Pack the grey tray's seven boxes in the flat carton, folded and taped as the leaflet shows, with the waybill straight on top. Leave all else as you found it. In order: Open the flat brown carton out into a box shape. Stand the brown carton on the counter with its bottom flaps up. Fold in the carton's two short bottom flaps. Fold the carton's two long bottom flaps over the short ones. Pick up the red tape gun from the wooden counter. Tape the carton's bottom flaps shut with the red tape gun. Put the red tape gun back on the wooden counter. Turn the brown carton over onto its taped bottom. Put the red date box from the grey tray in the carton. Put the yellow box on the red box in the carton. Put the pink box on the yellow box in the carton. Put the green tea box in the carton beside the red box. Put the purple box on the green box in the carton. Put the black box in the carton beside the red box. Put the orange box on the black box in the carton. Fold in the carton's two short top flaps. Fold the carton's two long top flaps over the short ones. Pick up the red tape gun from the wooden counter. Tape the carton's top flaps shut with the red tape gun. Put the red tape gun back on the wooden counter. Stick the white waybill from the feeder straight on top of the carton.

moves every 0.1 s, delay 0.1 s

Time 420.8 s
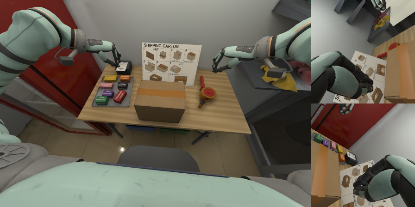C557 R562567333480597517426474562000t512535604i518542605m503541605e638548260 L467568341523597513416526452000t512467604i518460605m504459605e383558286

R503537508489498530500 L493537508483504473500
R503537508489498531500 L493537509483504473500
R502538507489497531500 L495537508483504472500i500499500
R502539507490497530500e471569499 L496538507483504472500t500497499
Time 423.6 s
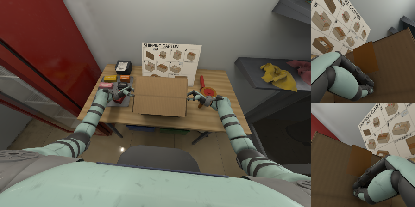C557 R549625342404497472472516595000t511532604i518537603m504539604e599615259 L478625348588492454453486413000t511469604i518464603m504462603e422616276

R496505499456500504500 L503505498455499504500i502493502
R496503499455500504500t500504499 L503503498456500504500i502493502
R496502499456500504500 L503501498456500504500i502493502
R497503499456500503500i501505502 L504502497455500504500i502493502
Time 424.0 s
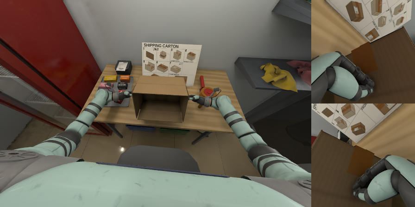C557 R549627343405474482469570565000t511531604i518537604m504539604e607609263 L478628349590470468456432441000t510469604i518464603m504461603e414612277

R497506499455499503500 L504505497455500504500t500497498
R496510498455499504500e496494516 L503510497456500504500
R496515498456500504500t501503499e484504513 L503514497456500504500e505495512
R496518498457500503500i501505501e478508513 L503517497457500504500t500497499i502493502e515503510
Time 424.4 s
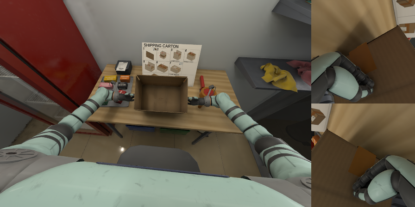C557 R549630344407464501464592515000t511532604i518538604m504539604e610604269 L478630349591461489460409489000t510469604i518464603m504461603e408606282

R496520498464499502500e476507515 L503520497465500504500e520506509
R496522499474499502500t500503499e476506515 L503521498474501503500i502493501e522507509
R497517499486500501500e481504512 L503517498485501502500i501494501e519505507
R499511499495500500500e487502507 L502512498i501494501e513503504
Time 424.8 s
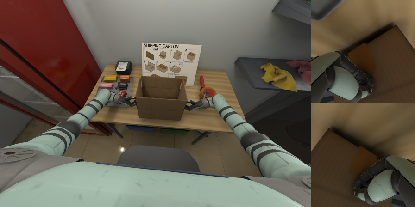C557 R549641344409466522460582459000t511532604i518539603m504539604e600607274 L478641350593466513464418544000t511469603i519463604m504461604e416608285

R505503498e494501504 L495503500i501494501
R512498497e501499501 L488497500
R510497498i500500501e502498501 L490496500
Rt500502499i500499500 L496498499t500497499i501497500
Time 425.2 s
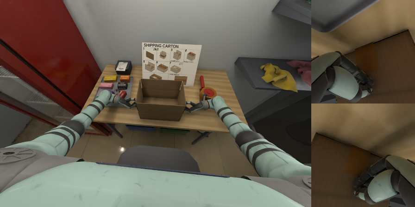C557 R551644343409467524460580456000t511533603i519542605m503540605e598607275 L475644350594468514465420548000t511468603i519461605m504460604e418608286

R501498499t501508497i499494498m500498499
Rt502521490i498485493m501493497 Lt500497500
Rt501515494i498490496m501495498 Li500497500
Rt500506498i500496498m500498499 Li500497500
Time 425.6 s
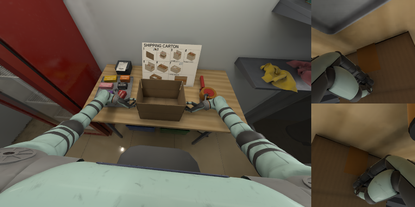C557 R552644344409467524460580456000t512535603i519541605m503540605e598607275 L474644350594468513465419548000t511468603i519461605m504460604e418608287

Rt500499500i502500500m499500499
Rt500498500i500501500 L501499500t500497499i500498500
hold
hold
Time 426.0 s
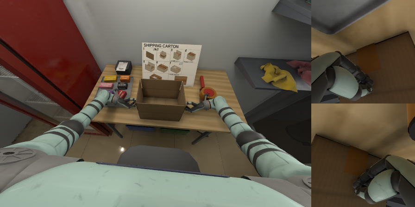C557 R552644343409467524460580456000t511535602i519541605m503541605e598607275 L474644350594468513465419548000t511467604i518461605m504459605e418608287

hold
R504474499501500500500t500501500 L495473499501500500500
R509450498505500499500 L490449500505500499500t500507502i502488503m499491502
R512444496515500498500m500499500 L487444499516500498500t499524503i503471504m499478503
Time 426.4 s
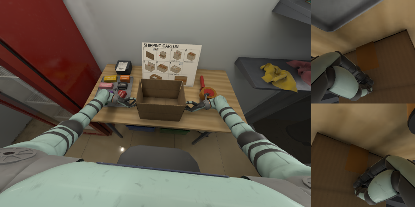C557 R553640343409467524460580456000t511534602i518541605m503541605e601607273 L473640350594468514465419548000t511467604i518461605m504459605e415607285

R514448497527499498500 L486448500527500497500t500535501i503462502m500463501
R515453499535499498500i499499500 L486452502536500497500t501530499i501464499
R515456500541499498500i499498500e504504488 L485455503542501496500i498479497e496503490
R515456500544498497500e499505492 L486456503545503496500i498488497m500491498e502505494
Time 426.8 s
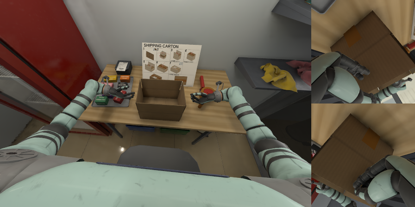C557 R559617343407465511464592488000t511535603i518542605m503541605e611604266 L468617351593463501463408515054t510495606i521430609m503428607e405604281

R513457499545497495500t499501500e499503497 L488457502546504498500i498494498e503503499
R510460498545493492500e499499504 L491460499546508501500t501501500i499495498e503498506
R506464495543488488500e500495511 L495464496544512505500t501500500i500496498e503494512
R501468494541485484500t500502500e501490515 L500469495543515510500t501499500i500497498e502491516
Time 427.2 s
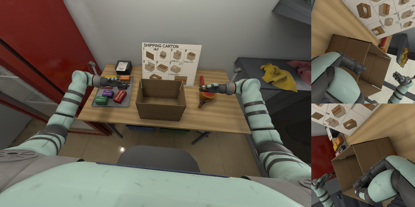C557 R564600342405475483470583547000t511534603i518541605m503541605e611605264 L462599351591472470461419456070t511503604i518422607m504419605e405605280

R498472493539484482500e502489516 L503473493541516513500i500497498e502489517
R497473492537483480500e502488516 L504473492540517514500i500497498e502488517
R496473491537483479500i500498499e501488516 L505473491541517515500i500497498e502488516
R496474490537483479500e500489514 L506473489540517515500i500497498e502489514
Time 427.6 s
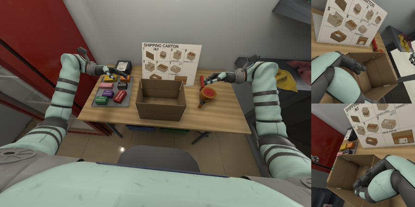C557 R565590339410514460473555579000t511535603i518541605m503541605e612601270 L463590348583511446459447426069t512502604i518422607m503419605e406600287

R496474489537482479500e499490513 L506474488540517515500i500497498e504490514
R495475488536482480500e498492513 L506475488540517515500i500496498e505492512
R494475488536483480500e496493512 L506475487540517515500i500496498e506493512
R494476488536483480500e495495511 L506475487540517515500i500496498e507494511
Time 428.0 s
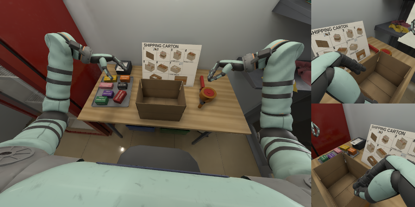C557 R563579334438570464459510591000t510534604i518539604m503541605e612596276 L465579343556569454443491418068t512502604i518422607m503419605e407596292

R495476487537483479500i500501500e493496510 L506476486540517515500i500497498e508496510
R495477486537483479500e491499510 L506478486539517515500i500497498e510498509
R495480487534484481500t500502499e490501509 L505479486536516514500i500497498e511500508
R497487492520490488500e494500506 L503487491522510508500i500496498
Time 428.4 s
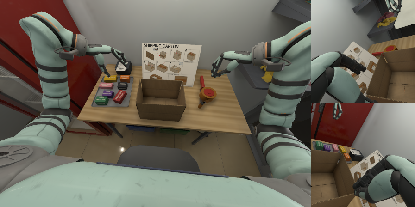C557 R562571331467594496438482576000t510534604i518539604m503541605e609595280 L466571339532594490425518436069t512502604i517422607m503419605e411594297

R499495497506496496500 L501495497507503502500i500496498
Li501496498
Li501496498
Li501497498
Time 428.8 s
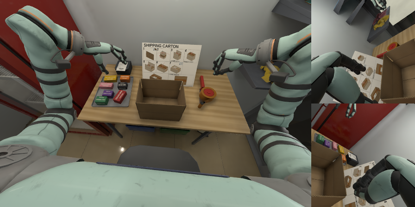C557 R562567329480597517426474562000t510534603i518539604m503541605e607595282 L467567338522597513416526452069t512502604i517422607m503419605e413594298

Rt500502499 Li500497498
R500499497 Li500497498
R500499497 L500499497i500496498
Ri501501500 L500499498i500496498
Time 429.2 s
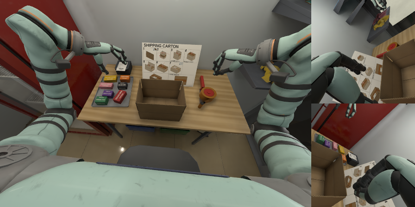C557 R562567329480597517426474562000t510534603i518539604m503541605e607595281 L467567338522597513416526452069t512502604i518422607m503419605e413594298

Li500496498
Rt500501500 Li500497498
Li500497498
Li500497498 B503503500
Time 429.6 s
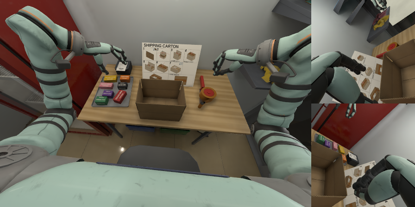C557 R562567329480597517426474562000t510534603i518539604m503541605e607595281 L467567337522597513416526452069t512502604i517422607m503419605e413594298

Li500496498 B512511501
Li500496498 B523522501
Li500496498 B532530502
Rt500502499 Li500497498 B536534502
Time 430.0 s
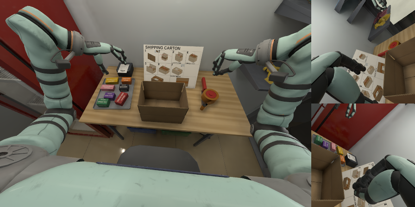C557 R561567330479596517426473562000t510533603i518539604m503541605e606595283 L466566338522597514416526452069t512502604i517422607m503419605e411595299

Li501497498 B536534502
Li501497498 B530528502
Li501496498 B521519501
Li500496498 B509508500
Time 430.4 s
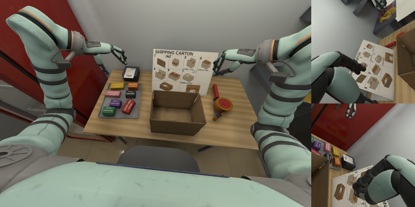C558 R562568328481597516426475562000t510534603i518539604m503541605e611595276 L468568337523597512416526451068t512502604i518422607m503419605e416594293

Li500496498
Li500497498
Li500497498
Li500497498
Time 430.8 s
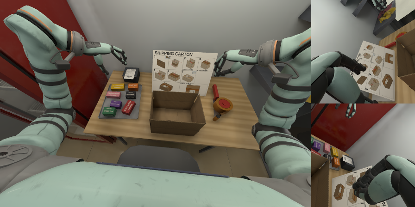C557 R562567328480596517426473562000t510534603i518539604m503541605e607595282 L467567337522597513416526452069t512502604i518422607m503419605e411594300

Li500496498
R496499502 Li500496498
Ri500501500 Li500496498
Rt500502500 Li500496498
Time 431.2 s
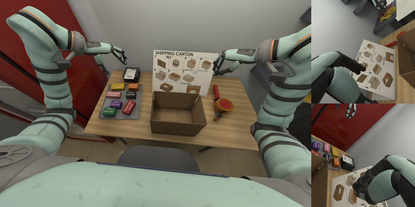C557 R562568329480597516426474562000t510534603i518539604m503541605e608595281 L467568338522597512416526452069t512502604i517422607m503419605e413594297

Li500497498
L501502499500501501500t500501500i500493498m500499500
L498524503499508505500i500495498
L495547506499515509500i500496498e511523486
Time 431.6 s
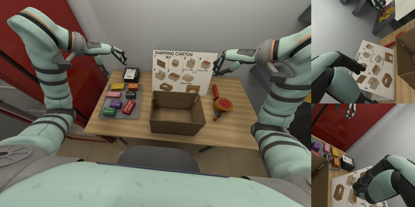C557 R562567329480597517426474562000t510534603i518538604m503541605e607595282 L467569338521597512415524454070t512502604i517421607m503419605e412595298

L494555506499518511500i501497498e515526484
L495556505500518512500i501497498e514521486
L497555504500518512500e507515487
L497556504499518512500t500498500i500493498m500501500
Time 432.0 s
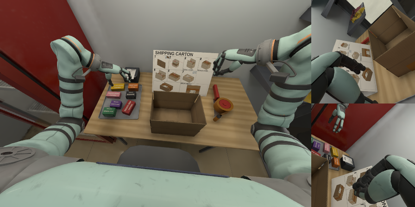C557 R562567329480597517426474562000t510534603i518538604m503541605e608595281 L464595340507599507403509479071t512503604i518421607m503418605e418605291

L495556504499518512500t500493501i500496499m500502500e504508491
L495556505500518512500t501500500i500497498m500501500e505507493
Ri500502500 L495556505500518512500t500502500i500499499m500499500e507506495
L496555505500518512500i500499499m500499500e514508497
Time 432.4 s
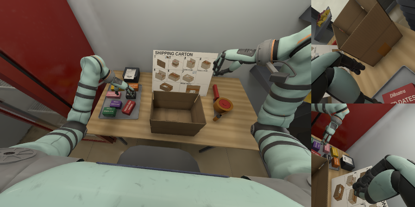C557 R562567329480597517426474562000t510534603i518538604m503541605e607595281 L462621343491599505401491507068t513500605i518419607m503419605e420609287

L495555504500518512500i500498499e523511497
L496551503500517511500i500497498e526511498
L498530501500510507500i500496498
L500508500501503503500t500495501i500494499m500502500
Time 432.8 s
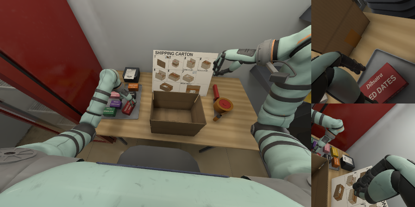C557 R562567329480597517426474562000t510534603i518539604m503541605e607595281 L459644345477597508408476532070t512503604i517421607m503419605e428613285

Lt500489501i500498499m500504500
Lt501484501i500503501m500505500
Li500506501
Lt500509499i500499499m500497500
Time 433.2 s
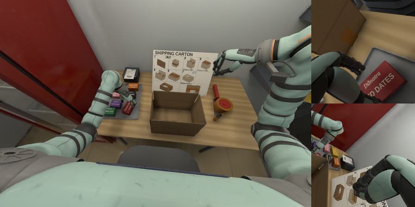C557 R562567329480597517426474562000t510534603i518539604m503541605e607595281 L459645345476597509409474533057t513492606i517420607m504422605e430614285

L500498500
L500498501
Lm500498500
hold
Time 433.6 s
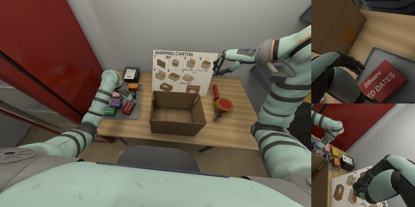C557 R562567329480597517426474562000t510534603i518539604m503541605e607595281 L459645346476597509409474533070t513502605i517419606m503419605e430614285

L499498499
hold
L499507499t500495500i500504500m500505500
L500523499
L500530499i500504500m500505500
L500524499t500496500i500504500m500505500
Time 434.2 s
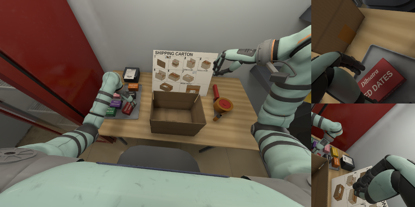C557 R562567329480597517426474562000t510534603i518539604m503541605e607595281 L459650346476597509409474533065t513500605i517422606m503422605e432615284

L500513499t500496500i500504500m500505500
L500505499t500496500m500505500e505502498
Lt500496500i500504500m500505500
Lt500501500i500504500m500499500
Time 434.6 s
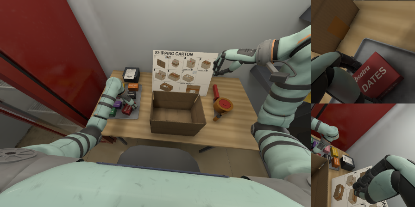C557 R562567329480597517426474562000t510534603i518539604m503541605e607595281 L459657346476597509409474533057t513496605i517426606m504427605e435616282

L499498499m500499500
Lt500497500i501500500m500501500
Lt500489500i500504500m500504500
Lt501483499i500508499m500506499
L500488499t501482499i499510499m500506499
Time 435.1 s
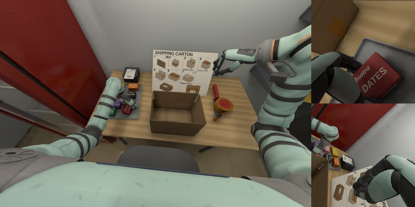C557 R562567329480597517426474562000t510534603i518539604m503541605e607595281 L459657346476597509409474533056t513496605i518427606m503427605e435617282

L501467499i500511499m500508499
L505450498500499500500t501484498i500512499m500509499e480486514
L513443496e473479520
L522441493499498500500
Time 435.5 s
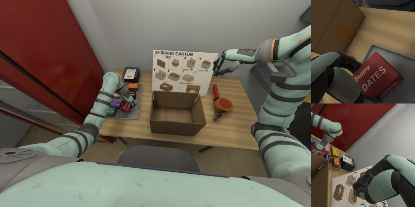C557 R562567329480597517426474562000t510534603i518539605m503541605e607595281 L460645346475596509409474532051t513493605i518429605m503428605e430614285

L529442491499497500500
L532442490499496499500
L533442490499496499500e498466532
L538446489499496499500e508468531
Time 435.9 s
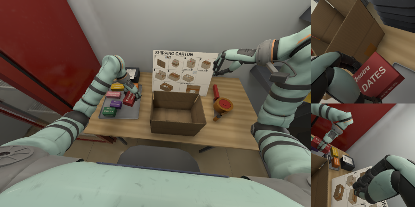C557 R562567329480597517426474562000t510534603i518540605m503541605e607595281 L472620342475596509408473528051t513493604i518429605m503429605e422601297

L546456487499496499500e519472529
L554469485499495499500e530481524
L560484483500494499500e540491517
L564493482500493499500e547498510
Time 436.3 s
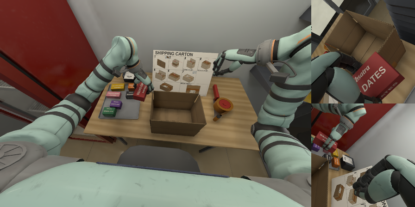C557 R562567329480597517426474562000t510534603i518540605m503541605e608595281 L492602337474596506406473522051t513493604i518429605m503429605e429589309

L565496481500493499500e551499506
L563500481500494499500
L560506482500494499500e543494502
L549520485500495499500e526492502
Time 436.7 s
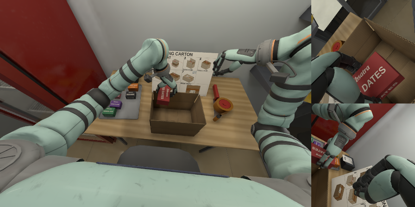C557 R562567329480597517426474562000t510534603i518540605m503541605e607595281 L519601330473596503405473513051t513493604i518429605m503429605e450588313

L527540491t500483499i499510500e504499500
L509554496501499498500e491508496
Ri500499500 L501559499e492520489
L499560500
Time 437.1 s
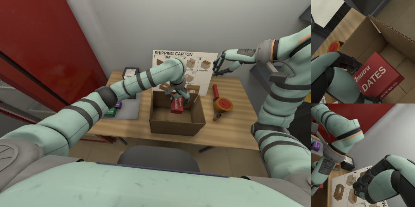C557 R561567329480597517426474562000t510534603i518540605m503541605e606595281 L533614326472596502404472509051t513493604i517429605m503429605e454587313

L499560499
L500556498
Rt499502500 L499548498
L499537499
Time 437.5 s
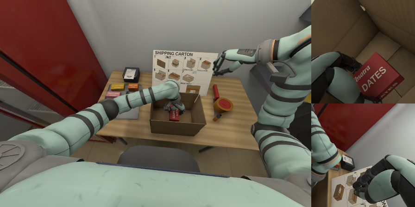C557 R562567329480597517426474562000t510534603i518540605m503541605e607595281 L534644326473596502404473508051t513493605i517429606m503429605e455599305

Ri499499499 L499526499
L499515499
L499506499
L499500499
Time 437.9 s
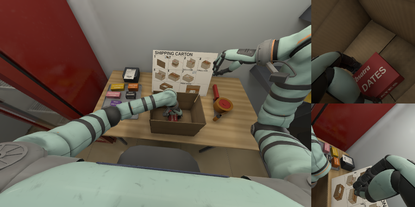C557 R562567329480597517426474562000t510535604i518541605m503541605e607595281 L534657326474596502404474508051t513493605i517429606m503429605e456603301

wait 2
Lt499490500i500506500m500504500
Lt500499500i500501500m500501500
Lt500501500i500499500m500499500
Lt500501500i500498500m500498500
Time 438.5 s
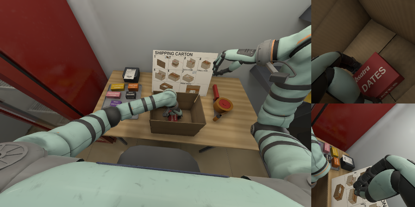C557 R562567329480597517426474562000t510535604i518541605m503542605e607595281 L534657326474597502404474508052t513494605i517429606m503429606e456603301

Lt500501500i500498500m500498500
Lt500502500i500497500m500497500
Lt500508500i500492500m500492500
Lt500509500m500492500
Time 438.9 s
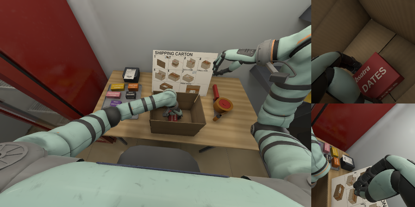C557 R562567329480597517426474562000t510535604i518541605m503542605e607595281 L534657326474597502404474508057t513496605i517426606m503426606e456603301

Lt500506500
Lt500501500
Li501497499
Li501497499m501497499
